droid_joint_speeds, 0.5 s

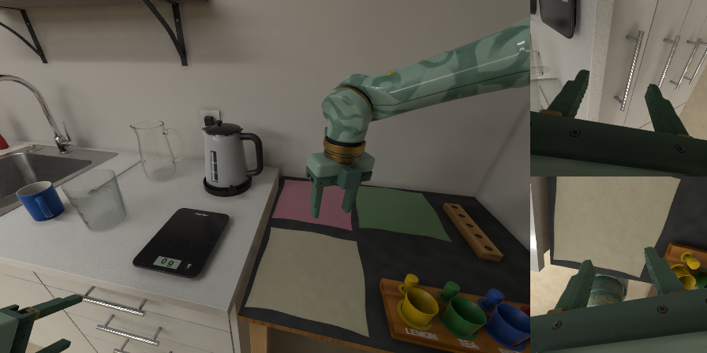R joints -11 134 17 115 -77 78 25, 422 -336 1072, 2 0 -100, -25 -97 0, 61. L joints 76 63 -88 119 -141 36 -70, 525 174 926, 58 -53 -62, -43 44 -79, 69. Torso joints 301. Base. Head -28 30. Camera 161 -42 1362, 76 -41 -50, -47 -88 0

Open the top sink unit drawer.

[0.00, 0.00, 0.00, 0.00, 0.00, 0.00, 0.00, 0.45, -0.93, -0.23, 0.58, -0.61, -0.35, -0.90, 0.23, 0.55, 0.000, 0.000, 0.000, 0.000, 0.00, 0.00]
